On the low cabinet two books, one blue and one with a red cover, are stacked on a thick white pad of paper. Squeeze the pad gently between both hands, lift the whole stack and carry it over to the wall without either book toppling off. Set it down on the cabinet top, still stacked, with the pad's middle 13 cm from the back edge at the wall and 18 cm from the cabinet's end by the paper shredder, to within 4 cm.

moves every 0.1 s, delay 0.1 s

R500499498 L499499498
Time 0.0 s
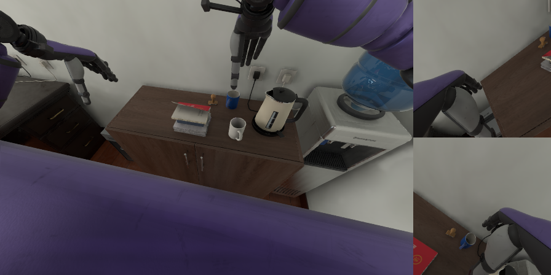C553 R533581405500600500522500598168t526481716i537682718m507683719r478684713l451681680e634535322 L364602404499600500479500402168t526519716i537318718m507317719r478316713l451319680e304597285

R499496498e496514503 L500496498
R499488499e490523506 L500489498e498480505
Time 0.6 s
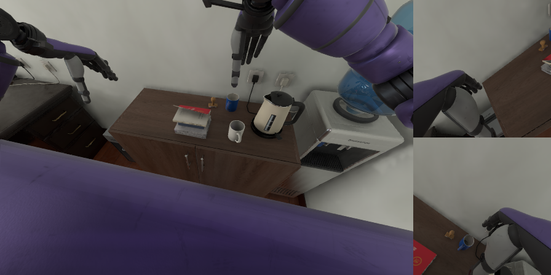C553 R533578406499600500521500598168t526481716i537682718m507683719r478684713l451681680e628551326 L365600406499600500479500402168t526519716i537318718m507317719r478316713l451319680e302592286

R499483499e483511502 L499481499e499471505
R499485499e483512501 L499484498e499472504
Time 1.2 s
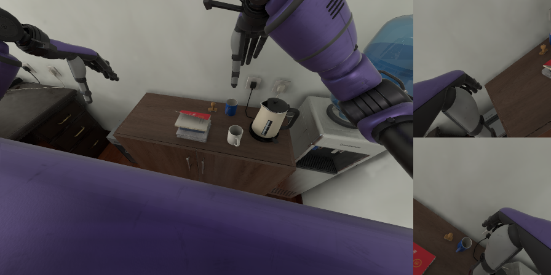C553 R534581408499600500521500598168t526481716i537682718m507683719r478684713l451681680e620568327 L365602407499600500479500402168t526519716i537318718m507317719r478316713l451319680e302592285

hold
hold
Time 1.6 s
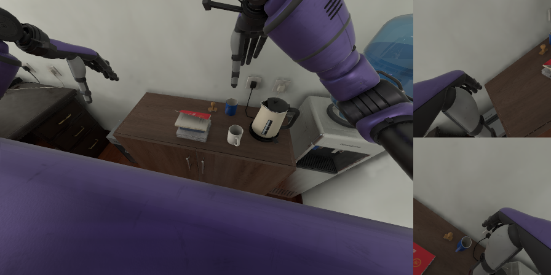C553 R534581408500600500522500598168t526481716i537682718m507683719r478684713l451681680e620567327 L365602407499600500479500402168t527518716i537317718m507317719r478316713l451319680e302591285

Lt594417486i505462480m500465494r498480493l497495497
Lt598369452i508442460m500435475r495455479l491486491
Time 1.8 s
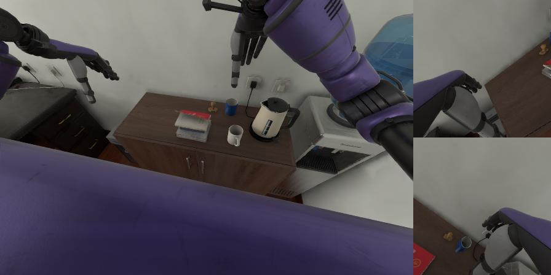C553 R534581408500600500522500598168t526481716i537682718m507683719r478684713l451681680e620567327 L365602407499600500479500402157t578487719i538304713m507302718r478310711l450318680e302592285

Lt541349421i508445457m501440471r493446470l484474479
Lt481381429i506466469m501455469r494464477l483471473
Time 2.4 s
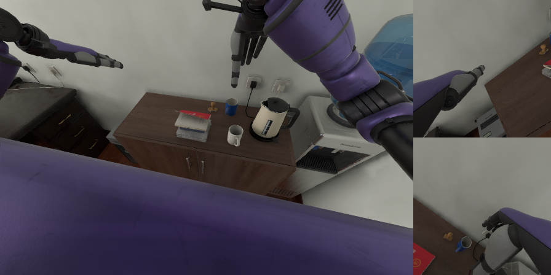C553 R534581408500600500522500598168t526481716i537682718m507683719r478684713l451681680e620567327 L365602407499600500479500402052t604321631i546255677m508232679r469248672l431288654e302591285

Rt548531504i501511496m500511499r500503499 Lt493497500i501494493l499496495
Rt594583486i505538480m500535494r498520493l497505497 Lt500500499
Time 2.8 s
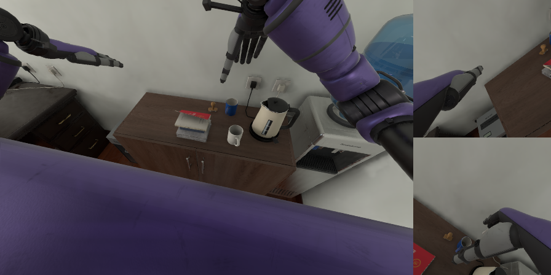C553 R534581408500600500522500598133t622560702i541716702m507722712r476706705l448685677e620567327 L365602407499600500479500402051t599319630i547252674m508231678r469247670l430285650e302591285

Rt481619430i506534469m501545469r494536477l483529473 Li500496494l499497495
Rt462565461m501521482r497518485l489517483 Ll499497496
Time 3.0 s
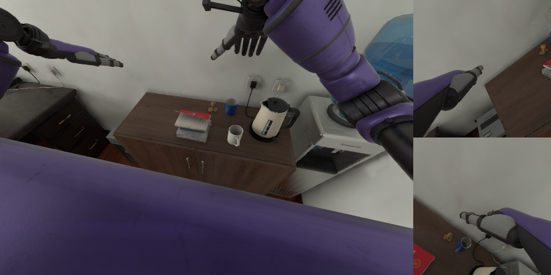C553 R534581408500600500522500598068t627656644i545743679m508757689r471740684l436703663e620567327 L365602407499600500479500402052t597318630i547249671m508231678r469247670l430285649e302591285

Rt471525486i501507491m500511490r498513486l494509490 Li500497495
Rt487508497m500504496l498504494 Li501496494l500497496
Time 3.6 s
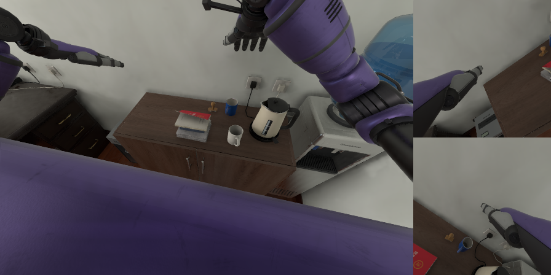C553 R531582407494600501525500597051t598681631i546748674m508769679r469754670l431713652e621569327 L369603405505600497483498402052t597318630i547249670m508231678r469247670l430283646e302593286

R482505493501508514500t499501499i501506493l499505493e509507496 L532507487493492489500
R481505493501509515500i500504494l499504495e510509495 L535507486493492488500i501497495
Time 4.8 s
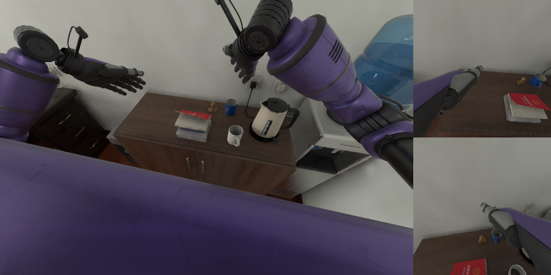C553 R505588401436574522556525579054t598682630i547755666m508769679r469754670l431713652e631584320 L416610391561577480514465407052t597318630i547249670m508231678r469247670l430285649e316613292

R488509490499509516500t498501500 L530505492493491487500
R489509489499508516500l499503496 L529504492492491487500
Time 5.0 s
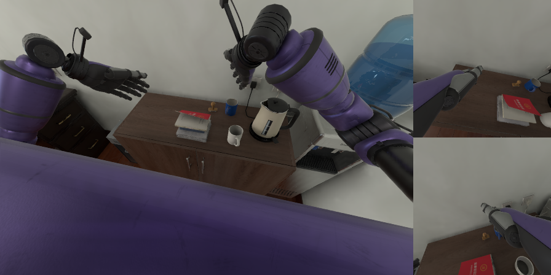C553 R502589399429566527558532575054t598682630i547755666m508769679r469754670l430716648e629591318 L423611390569569481517459411052t597318630i547249670m508231678r469247670l430285649e319619291

R491511489499508516500l499502497 L529505493492492487500
R492513489498508516500t500500499l500500499 L528505494493491487500
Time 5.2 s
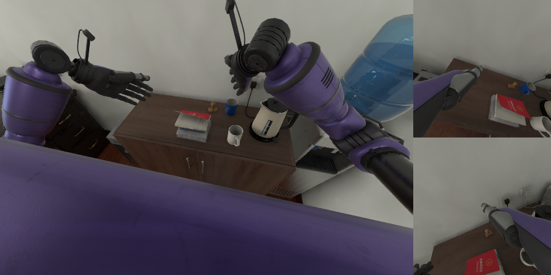C553 R500591397424557531559539571053t597682630i547755666m508769679r469754670l430717647e629600314 L430612389577561482518452414052t597318630i547249670m508231678r469247670l430285649e323624290

R493515487498508516500t502499500l500498501e493548476 L527505495493491487500
R495517485498508516500t501500500l501497503 L526504494493491487500
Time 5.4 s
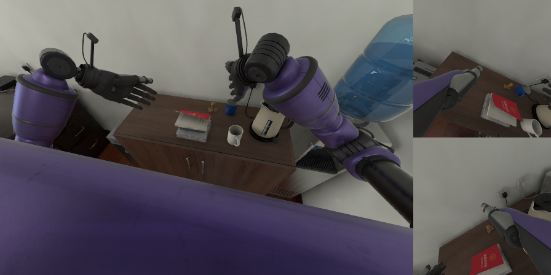C553 R498593395420549535558548566053t597682630i547755666m508769679r469754670l430717647e627609310 L437612388584553484519445419052t597318630i547249669m508231678r469247670l430285649e327630288

R496519484497508517500 L526504495493491487500e528528499
R498522484497507517500 L526505496493490488500e529528497
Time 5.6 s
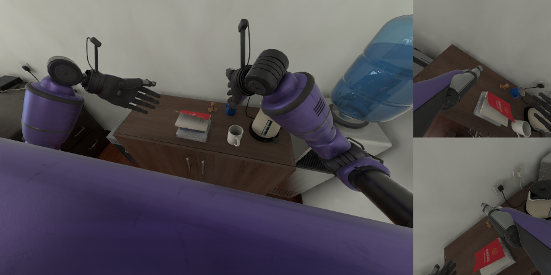C553 R497597393417539539555556562054t599682630i547755666m508769679r469754670l430715649e626619304 L443613388589544488519439423052t597318630i547249669m508231678r469247670l430285649e332636286

R499524482497506517500t502499500 L526506496493490488500e529527495
R501525480497505518500t501500500 L524505496493490488500
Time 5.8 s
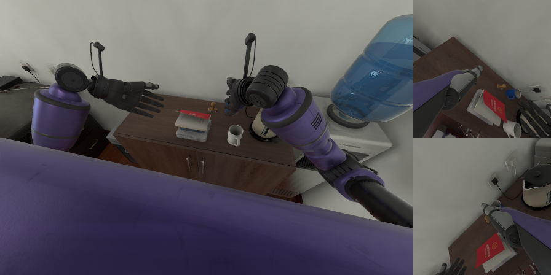C553 R497601389414529542551564558054t598682630i547755666m508769679r469754670l430715649e626628296 L449614388593535493520433428052t597318630i547249669m508231678r469247670l430285649e338641283

R503527478496505517500t499500500 L522506496493490488500
R504527480496504516500e507538452 L520505497494491488500
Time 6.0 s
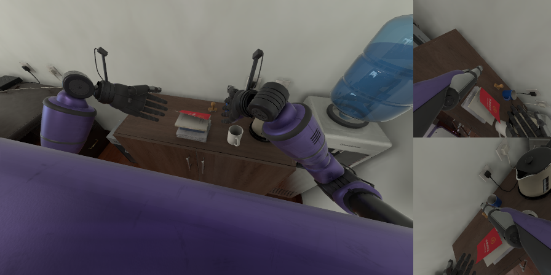C553 R497606385413520545544572554054t600681630i547755666m508769679r469754670l430715649e627638286 L454614388596526498519428433052t597318630i547249669m508231678r469247670l430285649e343647280

R503523482497503514500t501500500e504533455 L517505497495492490500
R503519485498502510500t498501500e493531459 L512503498496494493500
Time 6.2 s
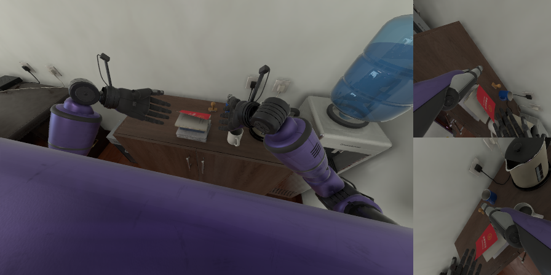C553 R498610382412511546536578551054t598681630i547755666m508769679r469754670l430715649e628646275 L458615388598518503516424437052t597318630i547249669m508231678r469247670l430285649e348651276

R502513489498502506500e486525468 L508501498497496496500
R500506495e490512485
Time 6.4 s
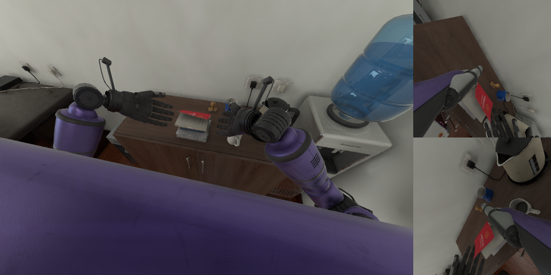C553 R499614379412507547532580550054t598682630i547755666m508769679r469754670l430715649e625652267 L460615388599515506516422440052t597318630i547249669m508231678r469247670l430285649e351654275

R500501498500501500500 L500500499
L499500500500500500500
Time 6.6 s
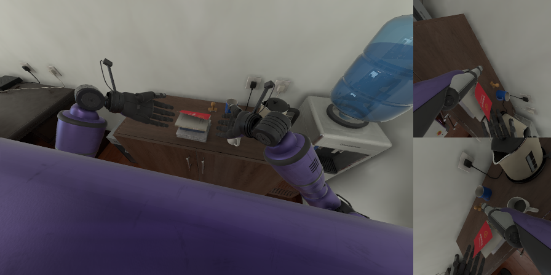C553 R499614379412506547532580550053t598682630i547755666m508769679r469754670l431715649e624653266 L460615388599515507516422440052t597318630i547249669m508231678r469247670l430285649e351654274

hold
R499499499
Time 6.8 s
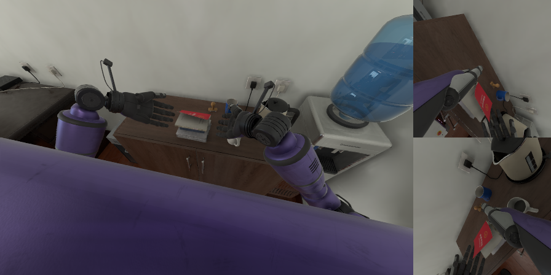C553 R499614379412506547533580550053t598682630i547755666m508769679r469754670l431715649e624653266 L460616388599515507516422440052t597318630i547249669m508231678r469247670l430285649e351654274

L499499498
R498499499
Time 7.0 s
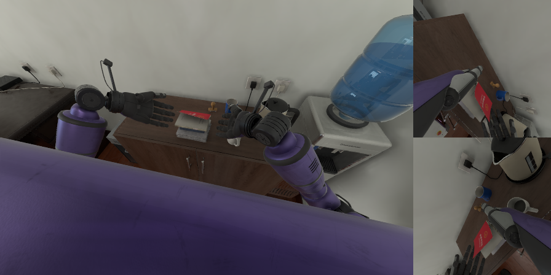C553 R499614379412507548533580550053t598682630i547755666m508769679r469754670l431715649e624653266 L460616388599515507516422440052t597318630i547249669m508231678r469247670l430285649e351654274

L499498498
hold
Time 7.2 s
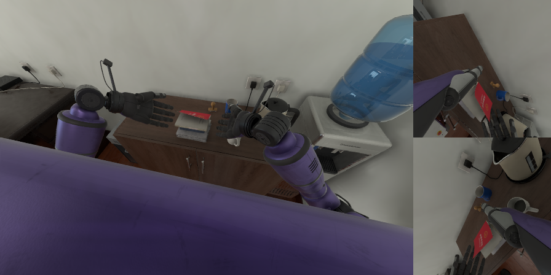C553 R499614379412507547533580550053t598682630i547755666m508769679r469754670l431715649e624653266 L460615388599515507516422440052t597318630i547249669m508231678r469247670l430285649e351654274

hold
hold
R493504499 L504504497
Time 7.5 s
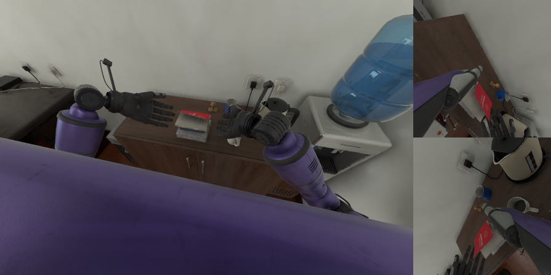C553 R499614379412507548533580550053t598682630i547755666m508769679r469754670l431715649e624653266 L460615388599515507516422440052t597318630i547249669m508231678r469247670l430285649e351654274

R487510500 L509510495
R483516501 L513516494
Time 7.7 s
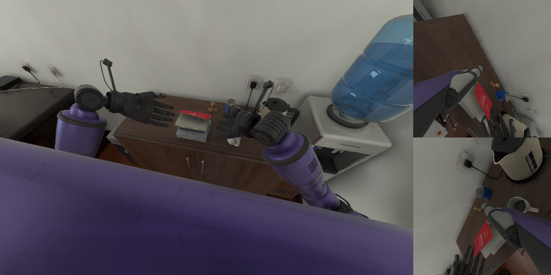C553 R497615379412507547533580550053t598682630i547755666m508769679r469754670l431715649e622654266 L461617387599515507516422440052t597318630i547249669m508231678r469247670l430285649e352655273

R483518502 L514518494
R482515502e490503501 L515515495
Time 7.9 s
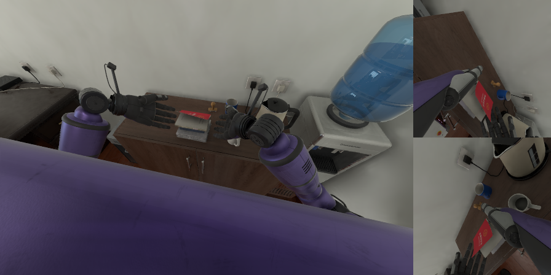C553 R493619380412507547533580550053t598682630i547755666m508769679r469754670l431715649e619656264 L464620386599515506516422440052t597318630i547249669m508231678r469247670l430285649e354656270

R483510502 L516510494
R485504502500500501500 L514504496500499499500
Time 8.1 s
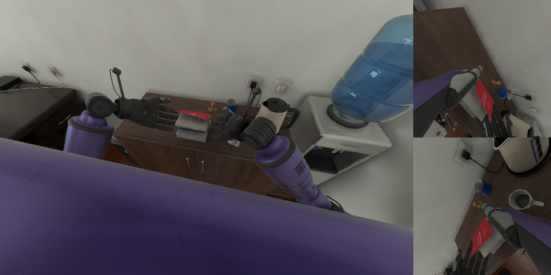C553 R489622381412506547532580550053t598682630i547755666m508769679r469754670l431715649e617656264 L468623386599514506515422440052t597318630i547249669m508231678r469247670l430285649e356658269

R488501501500501502500 L511500496500499498500
R491500501500501503500 L508499496499500497500
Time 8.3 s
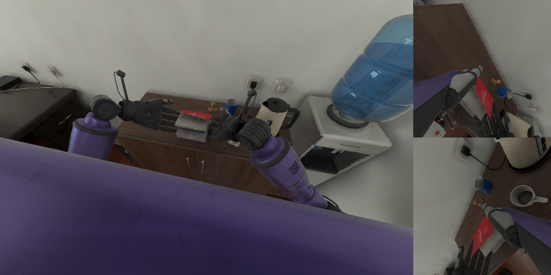C553 R487623382412505547532580550053t598682630i547755666m508769678r469755669l431715649e614657264 L471624385599513507515422440052t597318630i547249669m508231678r469246670l430285649e358659268

R490500500500500504500m500500499 L508499496498500496500r500501502
R489500501501500506500r499497503 L510500497498500495500m499502502
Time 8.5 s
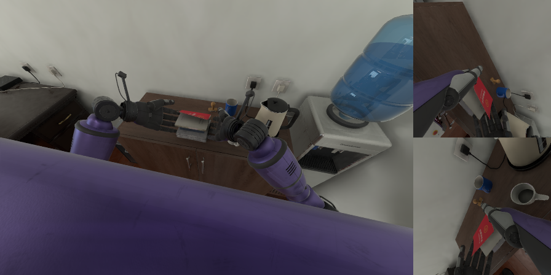C553 R486623382413505548532581550054t598682630i547755666m509770677r470757667l431715649e612657264 L472624385599513508515421440053t597318630i547249669m508230676r470244667l430285649e358659268

R487500501502499508500m498498502r498496505 L512500496498500493500r498504505
R486500501502499510500r497494507l499499501e498506489 L512500495498501491500m498504504r498505507l500501502
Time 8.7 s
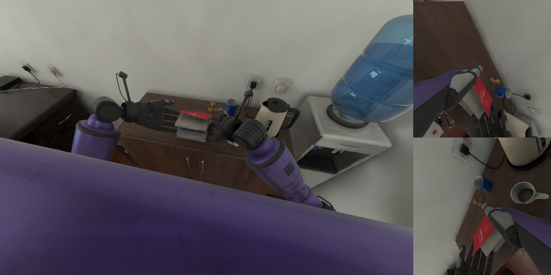C553 R485623383413505550533581549054t598682630i547755666m509771675r471758665l431716647e611658264 L472624385599513509516421440053t597318630i547249669m509229675r471242666l430284647e359660268

R485500501503498511500m497497504r497493508e499507488 L513500495498502489500r498507508l500503503
R486498501m497496505r496492509l498498503e500507487 L512499496m498505506r497507508l500504505
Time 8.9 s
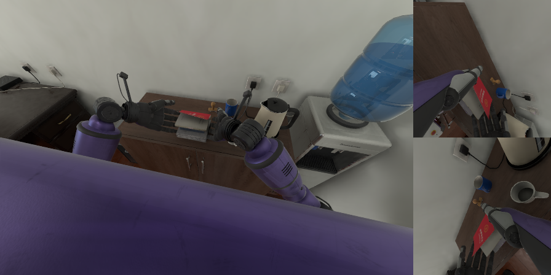C553 R485623383414506551534581548054t598682630i547755666m509771675r471758665l431717646e610658265 L473624385599513511517422440053t597318630i547249669m509228674r470241664l430282645e360660268

R487496500r496490511l498497504e501506487 L511497496m498506507r497510511l499504505
R488495500m499493508r497489512l499495506e502505489 L511492496m497506508l499505506
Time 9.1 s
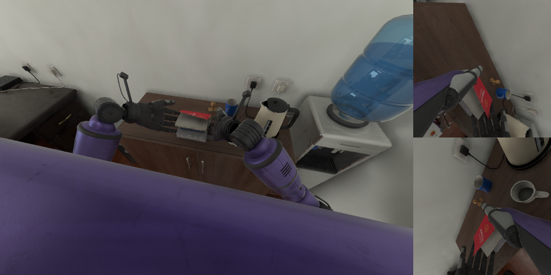C553 R484622383414505551534580549055t598682630i547755666m507772673r469760662l430719644e609658265 L473624385598514511518422440053t597318630i547249669m509229674r470241664l430282645e360660268

R488491498r498489513e502504490 L511488495m498507509r497511513l500506507
R488486498503497512500m500492509r498489513l501494507e501504491 L511485495m499508510r498512514l501505506
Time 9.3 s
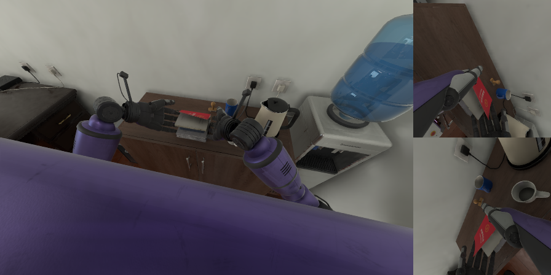C553 R484622383414506551534581548055t598682630i547755666m506772674r468759663l429718645e609657266 L473623385598514511518422441054t597318630i547249669m507228674r468241664l429282645e360660269

R488483498m500492509l501493508e501503492 L511483494r499513515l502506507
R487486498m501491510r499487514l501493509 L512486494r500514515l502507508
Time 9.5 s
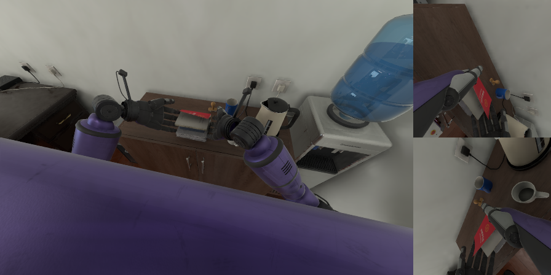C553 R484620383414506551534581548055t598682630i547755666m506771675r468759664l429718645e609657267 L473621385598514511518421441053t597318630i547249669m506229675r468242665l429283646e359659271

R487489499r500486515l501492509 L512489494r500514516l502507508
R487493499m501491510r500486516l502492510 L513492494m501508508r500515516l502507508
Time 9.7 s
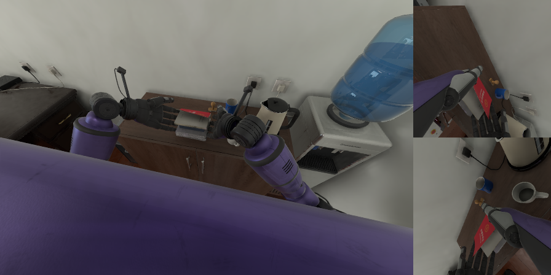C553 R484618383414506551534581548054t598682630i547755666m507770676r468758665l429717646e609656268 L473619385598515512519421441053t597318630i547249669m506229676r468243666l429284647e359658273

Rr500487515 Lr500515517l502507508
Rm501492509r500487515l502492509 Lm501509509r500516517
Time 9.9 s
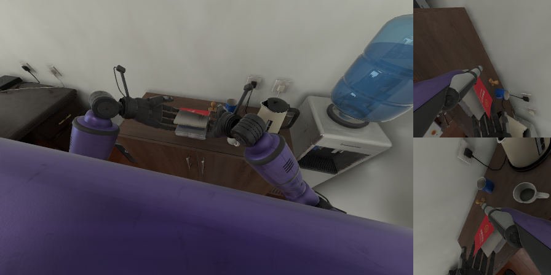C553 R484616383414505551534580549053t598682630i547755666m507769678r468757666l430716647e609655269 L472619385598515512519422441053t597318630i547249669m507230676r469243667l430284648e359658273

Rr500484517l501493507 Lm500509510r500517517l502507508
Rr500484518l501492508
